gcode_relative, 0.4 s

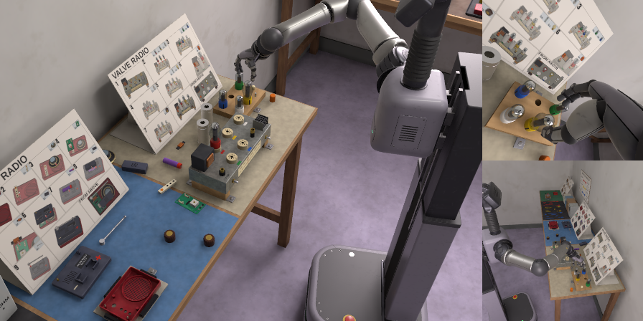R 532 -294 161, -1 1 -100, 79 -61 -1, 47, tips 13 9 104, 20 69 105, 5 69 105, -9 34 56. Base. Camera 311 1227 1289, 11 -70 -71, -99 -16 1

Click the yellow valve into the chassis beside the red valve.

G91 G1 X-1.0 Y-6.8 Z-13.8 A0.0 B0.0 C-1.0 S47.1
